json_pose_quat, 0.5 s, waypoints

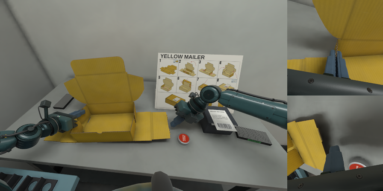R 468 -85 36, -5 51 -86, 9 -86 -51, 0. L 466 354 60, 89 -24 -38, -22 -97 11, 2. Base. Head 7 39. Camera 113 10 480, 77 10 -63, 12 -99 0
{"right": {"position": [0.468, -0.085, 0.036], "rotation": [0.264, -0.963, -0.050, 0.010], "gripper": 0.000}, "left": {"position": [0.466, 0.354, 0.060], "rotation": [0.106, 0.827, -0.061, 0.548], "gripper": 0.002}, "base": [0.000, 0.000, 0.000], "head": [0.123, 0.681]}

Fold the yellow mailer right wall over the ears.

{"right": {"position": [0.465, -0.061, 0.027], "rotation": [0.263, -0.964, -0.049, 0.012]}, "left": {"position": [0.466, 0.349, 0.054], "rotation": [0.050, 0.834, -0.091, 0.542], "gripper": 0.000}}
